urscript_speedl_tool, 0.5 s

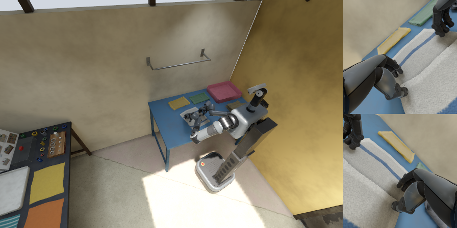R 454 1435 1274, 1 100 0, -58 1 81, 41, tips 17 18 124, 26 75 124, 6 76 124, -15 75 121. L 282 1431 1165, 0 100 0, 41 0 -91, 40, tips 17 -19 124, 26 -75 125, 6 -75 125, -15 -75 121. Base. Camera 1469, 3 75 66, 100 -5 0

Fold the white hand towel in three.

speedl(in_tool([0.000, 0.011, 0.001, -0.13, 0.00, 0.00]), a=5) # right
rq_move(146) # right
set_thumb([0.000, 0.000, 0.000]) # right
set_index([0.000, 0.000, 0.000]) # right
set_middle([0.000, 0.000, 0.000]) # right
set_ring([0.000, 0.000, 0.000]) # right
speedl(in_tool([-0.002, -0.010, 0.001, 0.13, 0.00, 0.00]), a=5) # left
rq_move(147) # left
set_thumb([0.000, 0.000, 0.000]) # left
set_index([0.000, 0.000, 0.000]) # left
set_middle([0.000, 0.000, 0.000]) # left
set_ring([0.000, 0.000, 0.000]) # left
set_base([0.000, 0.000, 0.000])
